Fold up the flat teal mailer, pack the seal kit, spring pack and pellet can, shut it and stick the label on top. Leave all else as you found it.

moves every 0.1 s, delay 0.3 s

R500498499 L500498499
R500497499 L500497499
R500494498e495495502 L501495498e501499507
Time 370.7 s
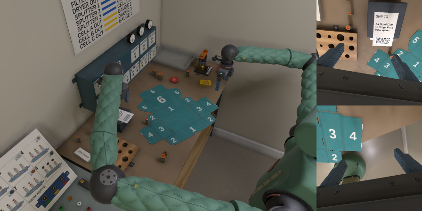C544 R597730533499600500559500581110e722693536 L452717469500600500559500581110e463678344

R501490498e496491502 L501491498e501495506
R501485498e496487502 L500485498e501490507
R501483498e495483502 L500482499e501487508
R500479499e495480502 L500479499e501484508
R500476499e494479502 L501477499e501483508
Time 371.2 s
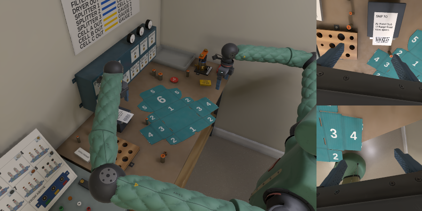C544 R597727533499600500559500581110e722691536 L452714469500600500559500581110e463676344

R500473499e494479503 L501474498e501482508
R500475498e495478502 L500475498e501481507
R500476498e495478502 L500477498e501481507
R500477499e495479502 L500478499e501483508
R500478499e495479502 L501478499e501483508
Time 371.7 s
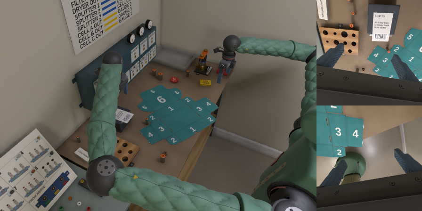C544 R597715533499600500559500581110e722681536 L452702469500600500559500581110e463665344

R501478499e495479502 L501478499e501483508
R501476498e495478502 L500477498e501481507
R500476498e495477502 L500477498e501481507
R500478498e495478502 L501478498e501483508
R500480498e495480502 L501480499e501485508
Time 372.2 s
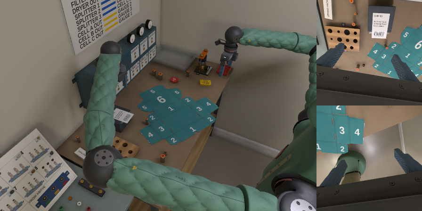C544 R597703533500600500559500581110e722669536 L452690470500600500559500581110e463654344

R500478499e495479502 L500478499e501483508
R501478499e495478502 L500478498e501482508
R501477498e495479502 L501478498e501482508
R500476498e494479503 L501477498e501482508
R500476498e494477503 L500476498e501481508
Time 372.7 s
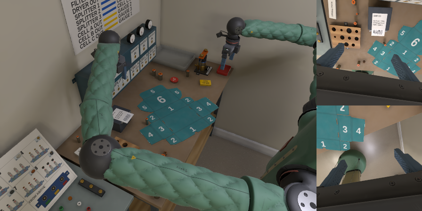C544 R597692533499600500559500581110e722657536 L452679470500600500559500581110e463642344

R500477499e495477502 L500477498e501481508
R500478499e495478502 L500478499e501482509
R500477498e494477502 L500477499e501482509
R501476498e494477502 L501476498e501481508
R501475498e494477502 L501476498e501481508
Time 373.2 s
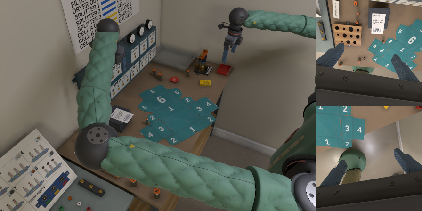C544 R597680533499600500559500581110e722646536 L452667469500600500559500581110e463630344

R501477498e494477502 L501477498e501481509
R500477498e494477503 L500477498e501481509
R500475499e494476503 L500476498e501481509
R500476498e494477503 L500476498e501481509
R500478498e494478502 L501478498e501482509
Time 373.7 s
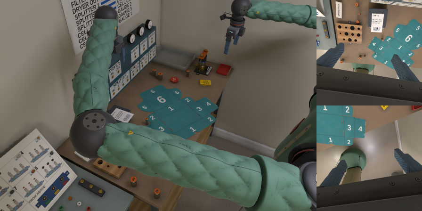C544 R597668533500600500559500581110e722633536 L453655469500600500559500581110e463618344

R501481498e494479502 L501482498e501484509
R501484498e495481502 L500485499e501487509
R500489498e494487503 L500489498e501493510
R500493499 L501493498e501498509
Le502500508
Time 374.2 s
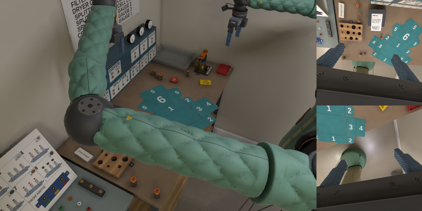C544 R597657533500600500559500581110e722621536 L452644469500600500559500581110e463606343

hold
L500498498
hold
hold
L501498498
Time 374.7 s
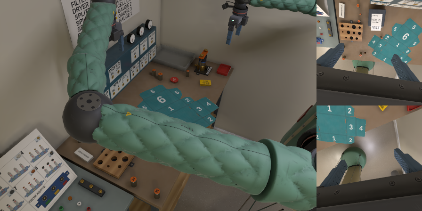C544 R597655533500600500559500581110e722618536 L452642470500600500559500581110e463603343

R500498498 L502499500501500499500
L504501502502499498500
L507503504503498497500
L510505507504497496500e501506508
L512506509505496494500e501506508
L516507512506495492500e500511511
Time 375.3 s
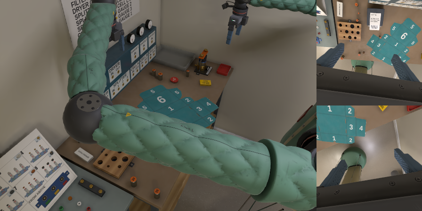C544 R597655533500600500559500581110e722618536 L454643471502600502558498582110e463603343

L519509514507494491500e500514510
L521510516508493489500e500515510
L523509518509491487500e500516508
L526507520509490486500e500516509
L528507521509489483500e500518509
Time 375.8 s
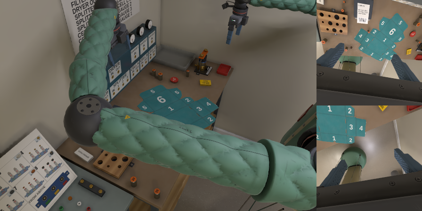C544 R597655533500600500559500581110e722618536 L462648478515598513548481585110e463607344

L529505522510487481500e500518508
L530503524509485479500e500521508
L531500525508484476500e500524509
Re494495502 L529496525508483475500e500523508
L526496524506482473500e501525507
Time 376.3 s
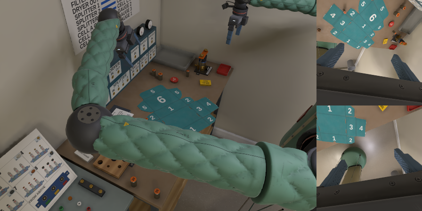C544 R597655533499600500559500581110e722619536 L477652490539585534519456588110e462614344

L523492524505480470500e501528507
Re493500503 L520490525504479467500e502527507
L514491523502479466500e502528506
L508490522501478464500e502529505
L501491521499477462500e503531506
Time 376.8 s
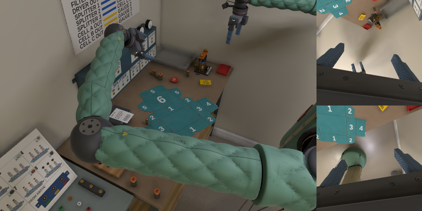C544 R597655533499600500559500581110e722617536 L492650505560554560463453580110e461625344

L495494519497477460500e504533505
L489498517496477458500e504531505
L482505514495477457500e504531503
L478511511494477457500
L474518509492476456500
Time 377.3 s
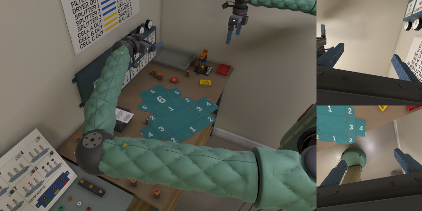C544 R597655533500600500559500581110e722617536 L493647517553515584415503553110e462637344

L472529505491476455500
L473535500491477455500
L475539497490477456500
L476538495490476456500
L480532493491477457500
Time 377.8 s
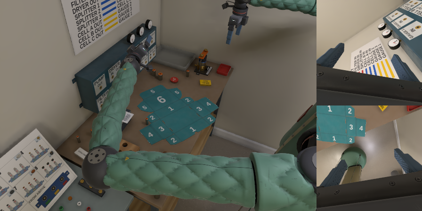C544 R597655533499600500559500581110e722618536 L479659523515501599436576509110e463652342

L485528490492477458500e506515508
L489524488492476459500e505509510
L494525486492476462500e504506510
L498527483492476463500e504507510
L503528480491477465500e505509511
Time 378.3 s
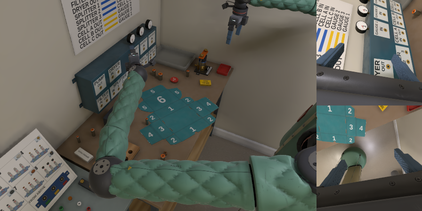C544 R597655533500600500559500581110e722618536 L468678520480523595516597480110e466664341

L507528477490477467500e505508510
L512526474490477468500e504506509
L516524473490478472500e504507509
L518522472489479474500e505508510
L520520471488479476500e505508510
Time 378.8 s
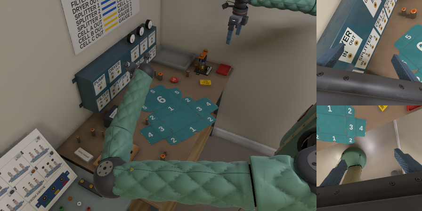C544 R597655533500600500559500581110e722618536 L469693510468558575580559489110e468668343

L522517471487480478500e505507510
L523514471487482481500e505507510
L523510471487484483500e504506509
L522509471487485485500e504506508
L521506473488486487500
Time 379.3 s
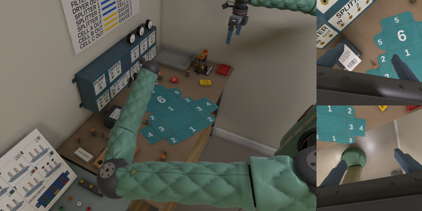C544 R597655533500600500559500581110e722618536 L479705495477585547597517517110e470672345

L519503475489487490500
L518501476489489491500
L516499478490490492500
L514499480490491494500
L512498482491493495500
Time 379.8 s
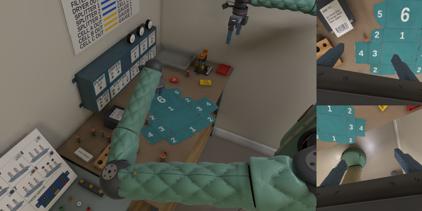C544 R597655533500600500559500581110e722618536 L491710480490597521591501542110e471675346

L510498485493494496500
L508498487495495497500
L506498490496497497500
L505498493497498498500
L503498496498499499500
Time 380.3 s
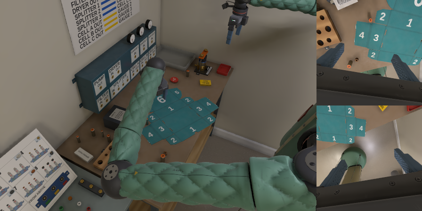C544 R597655533499600500559500581110e722618536 L497709472497600505584500554110e472676347

hold
hold
hold
hold
L501498498
L501497497
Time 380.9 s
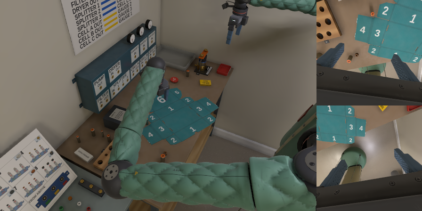C544 R597655533500600500559500581110e722618536 L499709469500600500582500557110e472676347

hold
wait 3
R499499497
R497500495499501501500
R495500492497503503500
R494501490495504504500
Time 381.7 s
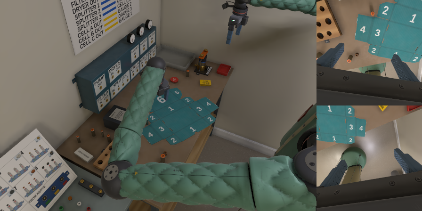C544 R597655533499600500559500581110e722618536 L499709468500600500582500557110e472676347

R492502487494505504500
R489503485493506505500
R486503483492507506500
R484503480490509506500
R483502478488511507500
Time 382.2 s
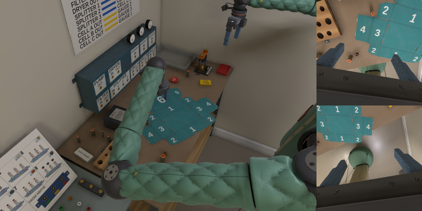C544 R594656529494600493563509577110e722618536 L499709468500600500582500557110e472676347

R481501476486512507500
R480500475484513507500
R478498473482515507500
R478496473481516506500e495507503
R477493474479518505500e494510504
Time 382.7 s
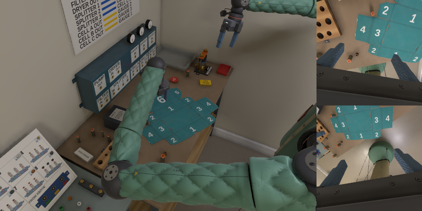C544 R583658518478594473575534557110e721619537 L499709468500600500582500557110e472676347

R476491475476520505500
R474488476474521504500 L500498498
R474485479472522502500
R473483482470523501500
R473483487468524500500
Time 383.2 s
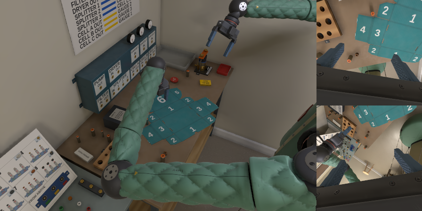C544 R570656505455574451582557511110e720623537 L499709468500600500582500557110e472676347

R474482493466525499500e495511502 Le501501505
R474481499464525497500e495512502
R475483505462525496500e495511502
R476486511461526496500e495511501
R478490518460526494500e497510502
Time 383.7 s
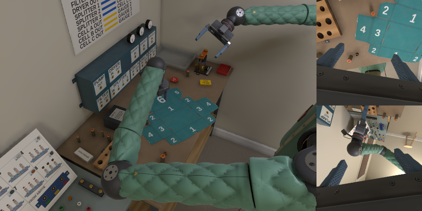C544 R555647499429540442571542443110e720626537 L499709468500600500582500557110e472676347

R481494524459526493500e496509502
R484500529458526493500e496512501
R487506534457527493500
R491514538457527493500
R496523540457528493500
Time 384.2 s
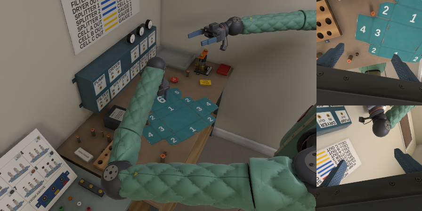C544 R543642509407510464533475409110e720630537 L499709468500600500582500557110e472677347

R501530540458528492500e496512501
R506536539458529492500
R510538537458530494500
R512539532458530495500
R511538527457531496500
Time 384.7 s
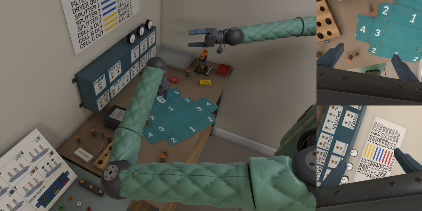C544 R541655531401511508486412454110e720636537 L499709468500600500582500557110e472676347

R510534521457531497500e484518505
R509531514460529498500e482522504
R510531508461529499500
R512529502464529498500
R515530496465529497500e480521503
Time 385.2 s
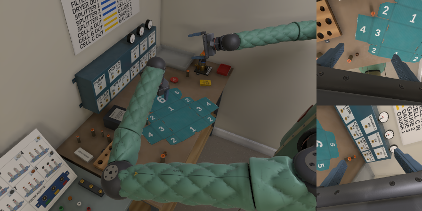C544 R547676547418539542481412544110e718641537 L499709468500600500582500557110e472676347

R516528492469527496500e483521502
R517527487471526495500e484519502
R518524485473526494500e483520501
R519522482476524493500e483520500
R519519481478523492500e485519500
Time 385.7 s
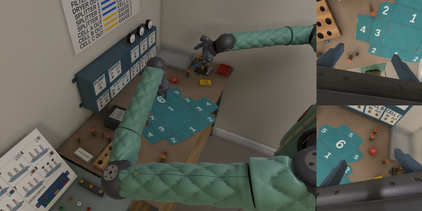C544 R554693547444571543517459590110e711650539 L499709468500600500582500557110e472676347

R520516479480522491500e486517500
R518512479483519491500e487516500
R517509480485517491500e488515500
R516507481486515491500e489516499
R515505482488514491500e490515499
